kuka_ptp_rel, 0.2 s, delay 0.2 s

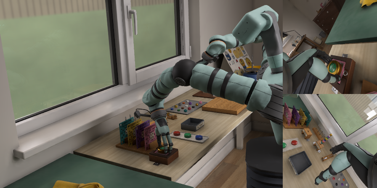R joints 60 122 -30 133 -104 65 -149, 451 -333 216, 0 0 -100, 100 0 0, 81, tips 13 -10 103, 18 89 104, 3 90 105. L joints 128 20 -127 68 -79 112 -36, 525 75 50, 0 0 -100, 64 -76 0, 51, tips 13 -8 104, 18 -70 105, 3 -72 105. Torso joints 129. Base. Camera 188 1308 622, 31 -91 -26, -95 -30 -7

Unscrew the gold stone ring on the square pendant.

R: PTP_REL {A1 0.05, A2 0.10, A3 -0.09, A4 0.02, A5 0.09, A6 -0.12, A7 -0.01}
L: PTP_REL {A1 0.04, A2 -0.02, A3 -0.02, A4 0.03, A5 0.05, A6 -0.02, A7 0.03}
L: GRIP(40.8)
L: SET_thumb({thumb_x 0.0, thumb_y 3.2, thumb_z 0.0})
L: SET_index({index_x 0.0, index_y 1.4, index_z 0.1})
L: SET_middle({middle_x 0.0, middle_y 4.0, middle_z 0.0})
